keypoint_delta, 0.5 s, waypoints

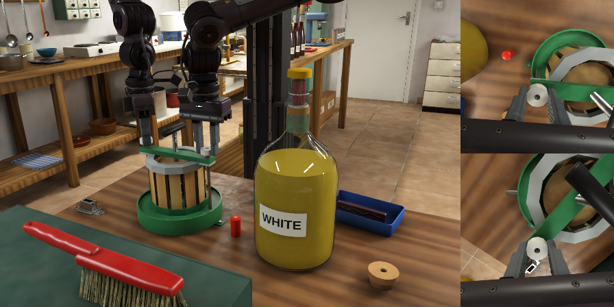R -220 319 955, 0 100 0, 29 0 -96, 29. L -61 319 871, 1 100 0, -88 1 47, 29. Base. Camera 511, -1 36 93, 100 3 0

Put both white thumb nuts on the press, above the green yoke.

R500504500514499493485499508 L500503500515500506484500495 B500500500
